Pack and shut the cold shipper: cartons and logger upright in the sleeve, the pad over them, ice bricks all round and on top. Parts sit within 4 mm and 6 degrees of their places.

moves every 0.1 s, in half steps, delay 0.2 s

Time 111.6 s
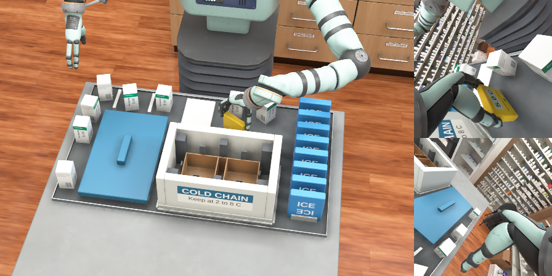C549 R406825605500600500485500401081t513490603i518589604m503590605e378796695 L516871583489598486575499434074t512503604i518417605m503416606e600836606

L501500501
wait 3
Lt500492501i500506501m500502500
Lt500501500i500501500m500501500
Li500499500m500499500
Lt500501500i500498500m500498500
Lt500501500i500498500m500497500
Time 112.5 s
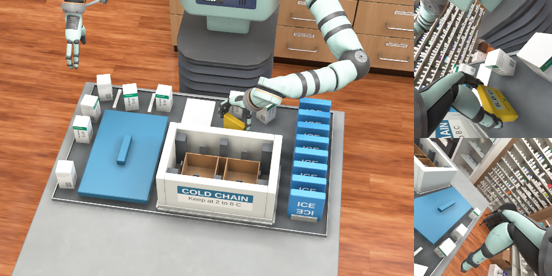C549 R406825605500600500485500401081t513490603i518589604m503590605e378796695 L516872584489598487575500434077t512505604i518415605m503415606e600836606

Lt500502500i500497500m500497500
Lt500503500
Lm500501500
Lm500501500
Lt500499500
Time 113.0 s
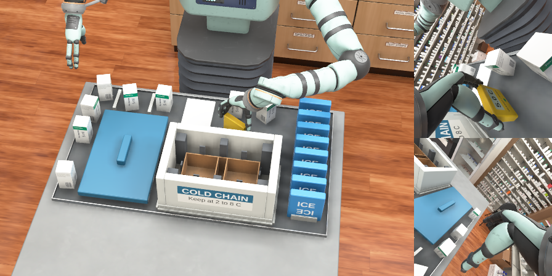C549 R406825605500600500485500401081t513490603i518589604m503590605e378796695 L516872584489598486575500434081t512508604i518411604m503412606e600836606

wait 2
L501476501t501493501m500505500
L501458501500498500500t501487501m500510500
L501462501501490501500t501487501m500511500
L500474506503478500500t500489500m500511500
